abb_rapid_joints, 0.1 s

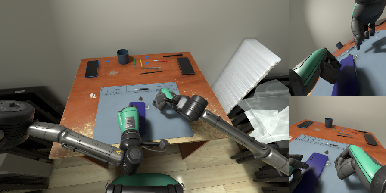R joints 24 43 -45 125 17 -57 72, 454 -45 798, 8 47 -88, 100 -3 7, 0, tips 23 45 82, 17 50 125, 6 44 78, -10 40 68, -22 38 64. L joints 67 30 -114 124 -23 -109 110, 406 51 793, 59 9 -81, -80 -12 -59, 0, tips 21 -44 80, 17 -48 125, 6 -44 74, -10 -40 67, -22 -39 60. Torso joints 218. Base. Head 0 44. Camera 148 0 1259, 60 0 -80, 0 -100 0
T_ROB_R: MoveAbsJ [24.3,43.3,-45.3,124.9,16.8,-56.9,72.1], vmax, fine, tool0;
T_ROB_R: g_MoveTo 0.0;
T_ROB_R: Set_thumb [23.0,45.4,82.5];
T_ROB_R: Set_index [16.8,50.4,125.3];
T_ROB_R: Set_middle [6.1,43.7,77.9];
T_ROB_R: Set_ring [-9.6,40.0,68.1];
T_ROB_R: Set_little [-22.0,38.5,63.5];
T_ROB_L: MoveAbsJ [67.0,29.9,-113.8,124.3,-23.5,-109.4,110.5], vmax, fine, tool0;
T_ROB_L: g_MoveTo 0.0;
T_ROB_L: Set_thumb [21.1,-43.9,80.3];
T_ROB_L: Set_index [17.5,-48.3,124.7];
T_ROB_L: Set_middle [6.2,-43.6,74.1];
T_ROB_L: Set_ring [-10.2,-40.3,66.5];
T_ROB_L: Set_little [-22.5,-38.8,59.7];
Set_torso [218.0];
Set_base [0.0,0.0,0.0];
Set_head [0.1,43.9];

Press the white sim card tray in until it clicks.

T_ROB_R: MoveAbsJ [24.3,43.3,-45.3,124.8,16.8,-56.8,72.1], vmax, fine, tool0;
T_ROB_R: Set_thumb [21.8,44.7,81.1];
T_ROB_R: Set_index [16.8,48.2,124.6];
T_ROB_R: Set_middle [6.0,43.4,74.3];
T_ROB_R: Set_ring [-9.7,40.2,66.8];
T_ROB_R: Set_little [-22.0,39.2,60.8];
T_ROB_L: MoveAbsJ [66.8,29.7,-113.7,124.1,-23.4,-109.6,110.5], vmax, fine, tool0;
T_ROB_L: Set_thumb [21.2,-44.0,80.8];
T_ROB_L: Set_index [17.5,-48.2,124.9];
T_ROB_L: Set_middle [6.5,-43.4,74.8];
T_ROB_L: Set_ring [-9.8,-40.0,66.8];
T_ROB_L: Set_little [-22.2,-38.7,60.3];
Set_base [0.1,0.0,0.0];
Set_head [0.2,43.9];
